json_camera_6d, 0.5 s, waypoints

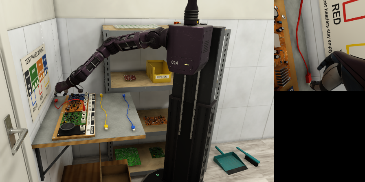R -476 27 1296, -38 56 74, -86 8 -51, 18, tips 12 18 104, 13 61 105, 5 37 62, -8 34 56, -18 32 50. Base. Camera 1434, 2 -93 -37
{"arm": {"position": [-0.476, 0.027, 1.296], "rotation": [0.344, 0.825, -0.449, -0.859, 0.083, -0.505], "gripper": 0.018, "thumb": [0.012, 0.018, 0.104], "index": [0.013, 0.061, 0.105], "middle": [0.005, 0.037, 0.062], "ring": [-0.008, 0.034, 0.056], "little": [-0.018, 0.032, 0.050]}, "base": [0.000, 0.000, 0.000]}

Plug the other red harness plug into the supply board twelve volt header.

{"arm": {"position": [-0.503, 0.037, 1.307], "rotation": [0.309, 0.828, -0.468, -0.892, 0.082, -0.444], "gripper": 0.018, "thumb": [0.012, 0.018, 0.104], "index": [0.013, 0.061, 0.105], "middle": [0.005, 0.037, 0.061], "ring": [-0.008, 0.034, 0.056], "little": [-0.018, 0.033, 0.050]}, "base": [0.000, 0.000, 0.000]}
